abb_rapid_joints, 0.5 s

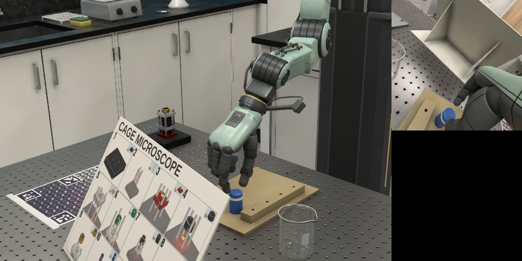R joints -22 15 81 -17 -61 28, 663 193 82, 3 0 -100, 100 -5 3, 17, tips 19 31 149, 20 82 151, 8 53 90, -13 48 80. Torso joints 767. Camera 1519 1018 660, -63 -69 -36, -73 68 -3
MoveAbsJ [-21.8,15.3,80.7,-17.3,-60.9,28.0], vmax, fine, tool0;
g_MoveTo 17.3;
Set_thumb [19.2,30.8,148.9];
Set_index [20.2,81.7,150.5];
Set_middle [8.4,52.8,89.6];
Set_ring [-13.2,48.3,79.8];
Set_torso [766.8];

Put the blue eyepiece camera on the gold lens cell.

MoveAbsJ [-21.7,15.4,77.3,-17.9,-57.7,29.1], vmax, fine, tool0;
g_MoveTo 25.0;
Set_thumb [19.3,25.9,148.9];
Set_index [19.2,86.5,150.5];
Set_middle [8.3,52.4,89.1];
Set_ring [-13.1,48.4,79.2];
